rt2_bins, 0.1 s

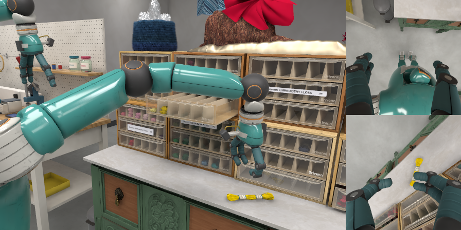R 492 -563 1065, 12 4 -99, 64 76 11, 40, tips 0 -30 130, 12 27 130, -12 27 130. L 299 89 1281, 13 0 -99, 0 -100 0, 126, tips 0 75 145, 12 -74 147, -12 -74 147. Camera -201 -775 1391, 81 54 -24, 56 -83 1

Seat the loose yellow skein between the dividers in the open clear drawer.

0 138 131 115 129 127 122 177 128 128 128 128 128 128 128 128 128 128 128 128 128 128 128 0 128 128 128 128 128 128 128 128 128
